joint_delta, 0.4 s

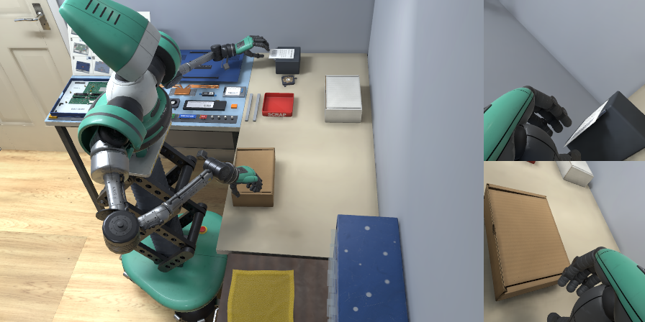R joints 56 68 -67 129 68 -54 8, 391 -133 938, -2 -2 -100, 62 78 -3, 36, tips 15 22 124, 21 72 125, 4 73 125, -12 73 121, -27 75 109. L joints -13 33 54 59 138 -46 -116, 326 746 885, 76 33 -56, -57 -5 -82, 31, tips 15 -24 124, 21 -70 125, 4 -70 125, -13 -70 122, -28 -73 110. Torso joints 301. Base. Camera 673 -1121 2170, -18 66 -73, 98 18 -9

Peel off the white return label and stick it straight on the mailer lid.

R500500500500500500500499t500501500i500500500m500500500r500500500l500501500 L559514472457483509483501t500500500i500500500m500500500r500500500l500500500 B500500500
